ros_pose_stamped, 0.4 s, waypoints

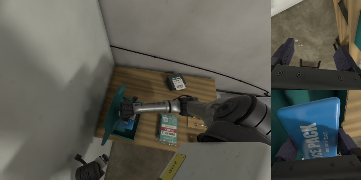R 338 -135 140, 0 0 -100, -90 -43 0, 90. L 271 170 159, 0 0 -100, 0 -100 0, 94. Base. Head -49 66. Camera 199 -45 917, 27 -31 -91, -75 -66 0
right_pose: {position: {x: 0.3384, y: -0.1352, z: 0.1396}, orientation: {x: -0.846, y: 0.534, z: 0.001, w: 0.001}}
right_gripper: {position: 0.0895}
left_pose: {position: {x: 0.2707, y: 0.1697, z: 0.1587}, orientation: {x: -1.000, y: 0.000, z: 0.000, w: 0.000}}
left_gripper: {position: 0.0940}
base: {forward: 0.0000, left: 0.0000, turn_left: 0.000}
head: {pan: -0.851, tilt: 1.151}

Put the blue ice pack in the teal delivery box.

right_pose: {position: {x: 0.3461, y: -0.1311, z: 0.0698}, orientation: {x: -0.845, y: 0.535, z: 0.001, w: 0.001}}
right_gripper: {position: 0.0796}
left_pose: {position: {x: 0.2701, y: 0.1697, z: 0.1585}, orientation: {x: -1.000, y: 0.000, z: 0.000, w: 0.000}}
base: {forward: 0.0000, left: 0.0002, turn_left: 0.000}
